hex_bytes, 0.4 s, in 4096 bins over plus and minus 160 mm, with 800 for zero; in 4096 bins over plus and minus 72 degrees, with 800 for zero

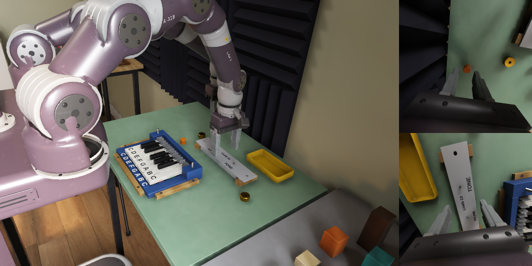R 102 486 747, 1 100 0, -84 0 -55, 66. L 97 486 986, 6 100 3, -85 7 -53, 34. Base. Camera 541, 2 50 86, 100 -5 0

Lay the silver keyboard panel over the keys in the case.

80B8037FF8008008004BF80C7FC80F800800800A35800800800
